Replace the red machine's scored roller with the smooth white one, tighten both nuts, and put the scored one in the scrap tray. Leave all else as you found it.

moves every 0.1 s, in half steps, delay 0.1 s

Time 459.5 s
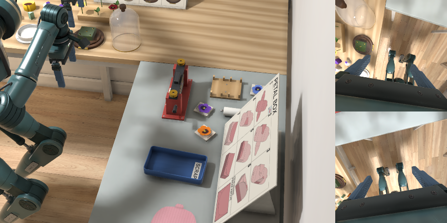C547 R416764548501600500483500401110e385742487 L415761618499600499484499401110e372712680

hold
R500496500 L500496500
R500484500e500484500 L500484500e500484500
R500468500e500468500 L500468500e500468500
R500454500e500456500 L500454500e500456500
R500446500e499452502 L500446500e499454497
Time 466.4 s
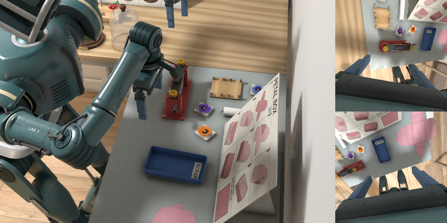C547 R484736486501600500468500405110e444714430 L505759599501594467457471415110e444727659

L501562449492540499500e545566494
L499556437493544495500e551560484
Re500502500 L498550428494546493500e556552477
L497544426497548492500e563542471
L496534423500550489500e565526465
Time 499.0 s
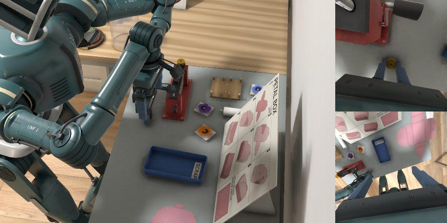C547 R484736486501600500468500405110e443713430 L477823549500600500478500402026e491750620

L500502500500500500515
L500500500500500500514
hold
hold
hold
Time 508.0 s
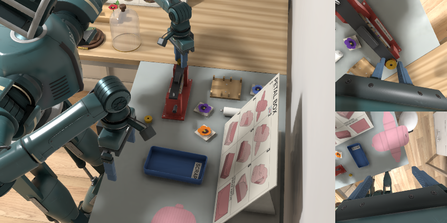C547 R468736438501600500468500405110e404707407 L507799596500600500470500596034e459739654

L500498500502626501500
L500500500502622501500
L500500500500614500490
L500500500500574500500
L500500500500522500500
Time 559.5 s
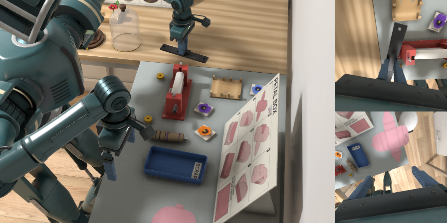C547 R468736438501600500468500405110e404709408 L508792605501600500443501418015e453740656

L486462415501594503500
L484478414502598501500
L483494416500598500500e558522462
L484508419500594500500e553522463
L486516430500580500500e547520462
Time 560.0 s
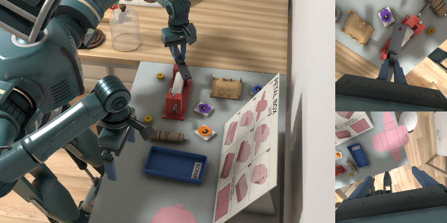C547 R468736438501600500468500405110e404708408 L504787583500600500401500490015e468746648

L491522451500556500500
L494522472500532500500
L498520489
L499512497
hold
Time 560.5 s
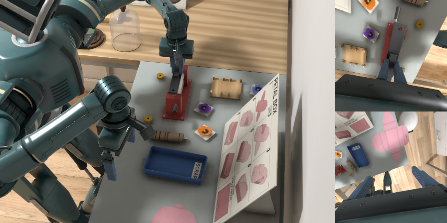C547 R468736438501600500468500405110e404708407 L503792576500600501401500517015e473749644

hold
L500500500
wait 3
L500504500
L500508500
L500512500497502501500
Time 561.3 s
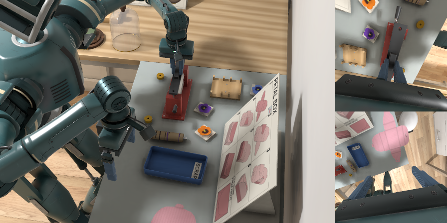C547 R468736438501600500468500405110e404708407 L503793576500600500401500517015e473750644

L500512500
L499510502500500500500
L500510500
L498510499
L500512500
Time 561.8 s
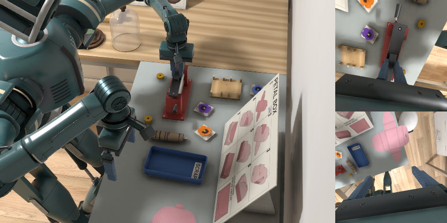C547 R468736438501600500468500405110e404708407 L503796576500600500401500517015e472750644

L500512500
L500498500
L500498500
hold
hold
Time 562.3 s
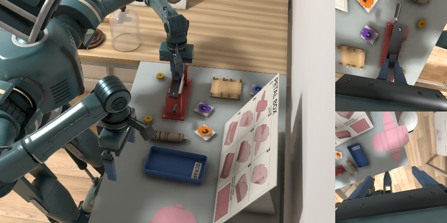C547 R468736438501600500468500405110e404709407 L503797576500600500401500517015e472750644

hold
hold
L500496500
L500492500
hold
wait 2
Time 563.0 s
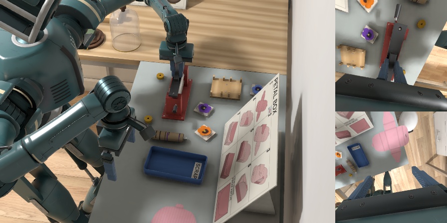C547 R468736438501600500468500405110e404708407 L503796576500600500401500517015e472750644

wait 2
L499502502
L499508502
L500512500
L500512500
L500498500
hold
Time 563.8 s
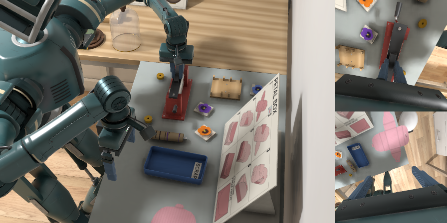C547 R468736438501600500468500405110e404708407 L503798577500600500401500517015e472751644

hold
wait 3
L500496500
L500492500
hold
hold
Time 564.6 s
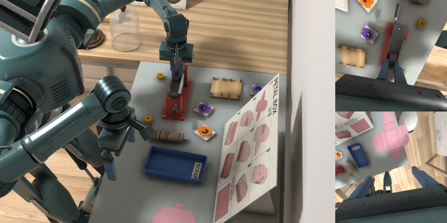C547 R468736438501600500468500405110e404708407 L503796577500600500401500517015e472750644

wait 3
L500502500
L500508500
L499512502
L499512502
L500510500
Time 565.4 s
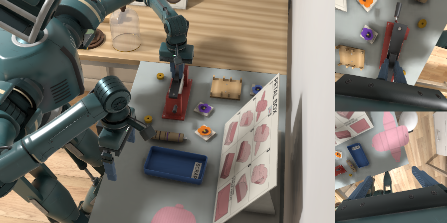C547 R468736438501600500468500405110e404708407 L503798577500600500401500517015e472751644

L500510500
L500510500
L500500500
hold
hold
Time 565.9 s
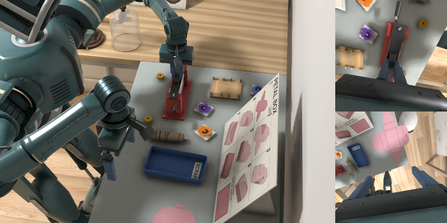C547 R468736438501600500468500405110e404708407 L503799577500600500401500517015e472751644

hold
hold
hold
L500500500500500500516
hold
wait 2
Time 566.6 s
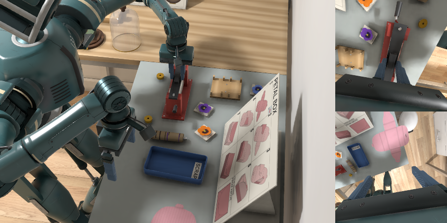C547 R468736438501600500468500405110e404708407 L503799577500600500401500517031e472751644

hold
L500494500
L500488500
L500482500
L499478502500496500514
L494476515500482500500
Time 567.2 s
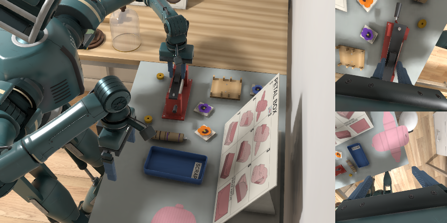C547 R468736438501600500468500405110e404708407 L503796577500600500401500517031e472750644

L484480530500462500500
L472488549499438502500
L464498565499416502500
L460512575499404502500
L460524577500402500500
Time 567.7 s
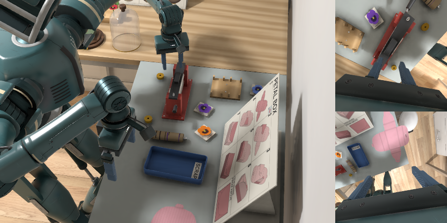C547 R468736438501600500468500405110e404708407 L497793588500600500406500467045e458742654

L462546571499408502500
L465566562499414502500
L474582546499430502500
L482586530500450500500
L490572515500470500500
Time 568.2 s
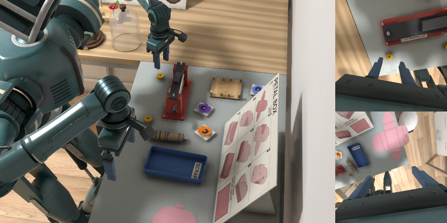C547 R468736438501600500468500405110e404708407 L488808603500600500452500412045e444733660

L496548505500486500500
L500522500
L500508500
hold
hold
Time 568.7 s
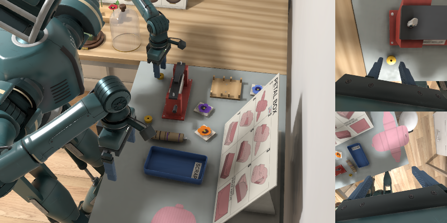C547 R468736438501600500468500405110e404708407 L487817604500600500461500408045e445734659

L500508500
L500516500
L498522499
L498522499
L500520500
L500514500
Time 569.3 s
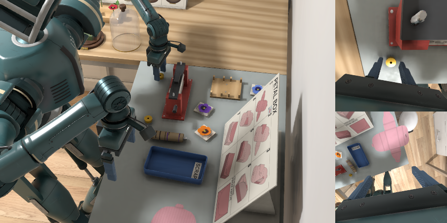C547 R468736438501600500468500405110e404708407 L487822604500600500461500408045e447736659

hold
L500502500
hold
hold
L500500500500500500477
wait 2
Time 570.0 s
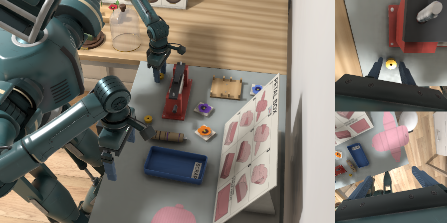C547 R468736438501600500468500405110e404708407 L487823604500600500461500408036e447736659

hold
hold
hold
L500498500
L500494500
L500488500
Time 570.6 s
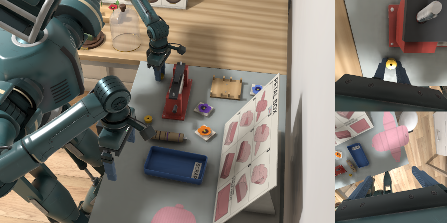C547 R468736438501600500468500405110e404708407 L487823604500600500461500408027e447736659

L500484500
L503472499500498500500
L504456500
L512434496500488500500
L523412490500470500500
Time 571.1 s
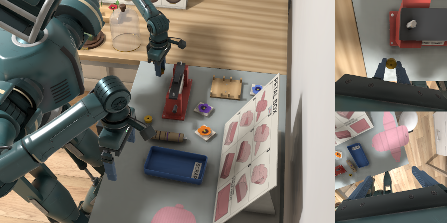C547 R468736438501600500468500405110e404708407 L488813604500600500464500407027e444733659

L541400484500448500500
L554406476500430500500
L565426472500418500500
L567456470500414500500
L555486474500424500500
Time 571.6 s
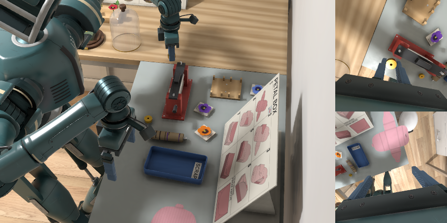C547 R468736438501600500468500405110e404708407 L502792598500600500525500403027e454740656

L534510485500450500500
L516516493500472500500
hold
hold
hold
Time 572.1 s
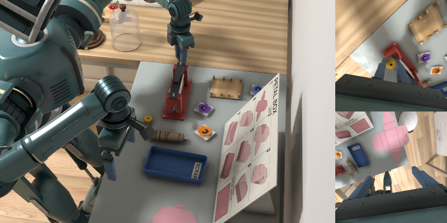C547 R468736438501600500468500405110e404708407 L506794596500600500548500412027e459744654

L500502500
L501502498501500498500
L501504498
L500506500
L500510500
L500512500
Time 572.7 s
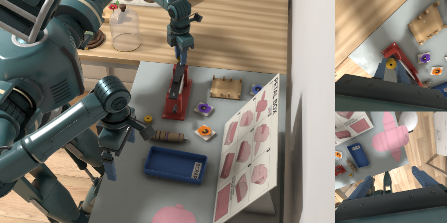C547 R468736438501600500468500405110e404708407 L507796596500600500548500412027e459744654

L500512500
L500512500
L500508500
hold
hold
L500504500500548500500
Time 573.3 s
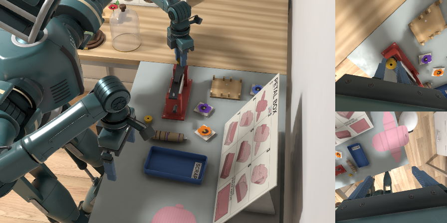C547 R468736438501600500468500405110e404708407 L507798596501600500548500412027e459744654

L500506500500596500500e499496502
L500506500502620501500
L500506500502622501500
L500506500502620501500
L500506500502622501500
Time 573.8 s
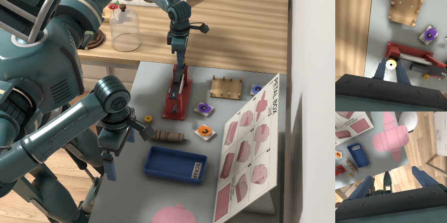C547 R468736438501600500468500405110e404709407 L507798596501600500465500406027e459744654

L500506500502622501500
L500504500502622501500
L500504500502624501500
L500504500502624501500
L500506500502624501500
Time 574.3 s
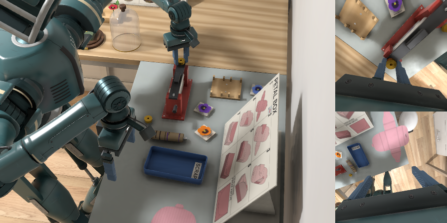C547 R468736438501600500468500405110e404709407 L507798596500600500401500487026e459744654

L500506500500622500500
L500504500500622500500e501492503
L500504500502620501500
L500504500503622499500
L500504500501624498500
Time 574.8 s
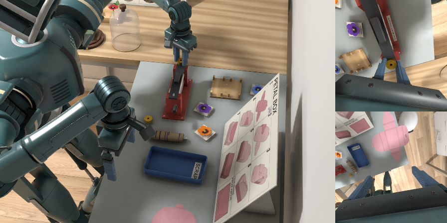C547 R468736438501600500468500405110e404709408 L507798596500600500441500581026e459743654

L500504500500622500500
L500504500502622501500
L500504500502620501500
L500504500502614501500
L500504500502574501500
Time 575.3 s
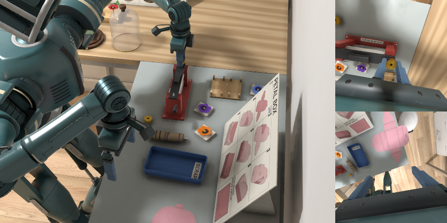C547 R468736438501600500468500405110e404709408 L507798596500600500543500590026e459744654

L500504500500530500500
L500504500500506500500
hold
L500500500500500500500
hold
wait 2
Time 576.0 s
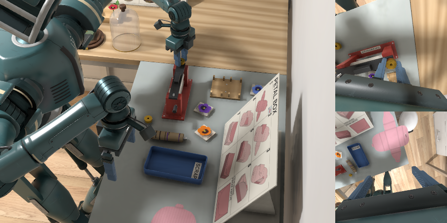C547 R468736438501600500468500405110e404709408 L507798596500600500563500578026e459744654

L500502500500452500515
L500504500500402500508
L500504500498380499500
L500502500498376499500
L500500500498376499500
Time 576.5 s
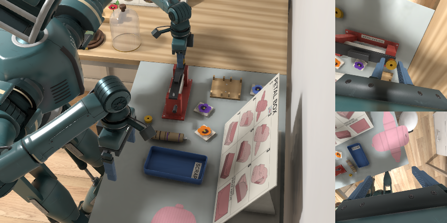C547 R468736438501600500468500405110e404709408 L507798596501600500491500600034e459744654

L500500500499376502500
L500500500499376502500
L500500500500376500500
L500500500498378499500
L500500500498376499500
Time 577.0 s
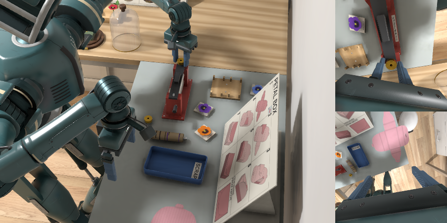C547 R468736438501600500468500405110e404709408 L507798596500600500407500536034e459744654

L500500500498376499500
L500500500500378500500
L500500500499376502500
L500500500497376501500
L500500500498376499500
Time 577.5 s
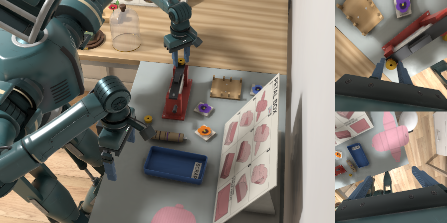C547 R468736438501600500468500405110e404709408 L507798596500600500426500433034e459745654

L500500500498378499500
L500500500498378499500
L500500500499376502500e501494503
L500500500499376502500
L500500500498376499500
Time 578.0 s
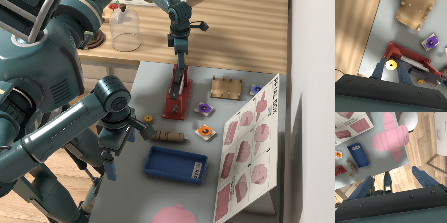C547 R468736438501600500468500405110e404708407 L507798596500600500526500403034e459744654

L498502499498376499500
L500500500498378499500
L500500500500376500500
L500500500500376500500
L500500500498378499500
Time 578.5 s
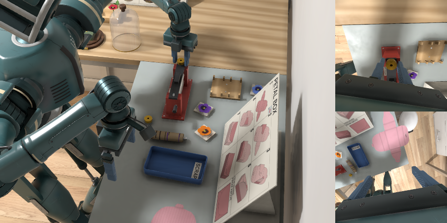C547 R468736438501600500468500405110e404708407 L507798596500600500598500480034e459744654

L500500500498386499489
L500500500498424499500
L500500500500478500500
L500500500500544500500
L500500500500594500500
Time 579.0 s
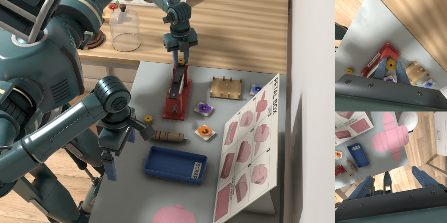C547 R468736438501600500468500405110e404708407 L507798596500600500597500522026e459744654

L500500500502620501500
L500500500502622501500
L500500500502624501500
L500500500502624501500
L500500500502626501500
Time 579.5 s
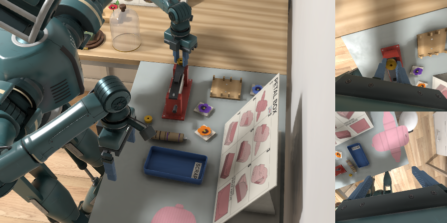C547 R468736438501600500468500405110e404708407 L507798596500600500565500424026e459745654

L500500500502624501500
L500500500502624501500
L500500500502624501500
L500500500503624499500
L500500500503624499500e501492503
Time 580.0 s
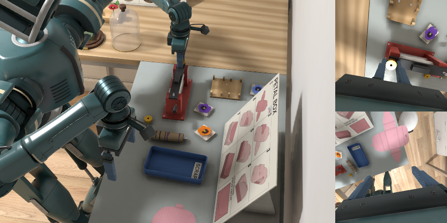C547 R468736438501600500468500405110e404708407 L507799596500600500462500408026e459745654

L500500500503624499500
L500500500502624501500
L500500500502626501500
L500500500502626501500
L500500500501624498500
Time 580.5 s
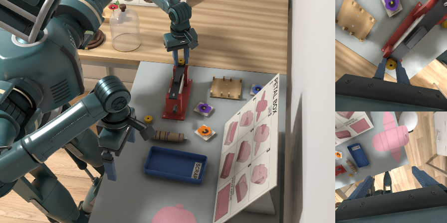C547 R468736438501600500468500405110e404708407 L507799596500600500400500492026e459744654

L500500500501624498500
L500500500503622499500
L500500500502624501500
L500500500502626501500
L500500500500624500500
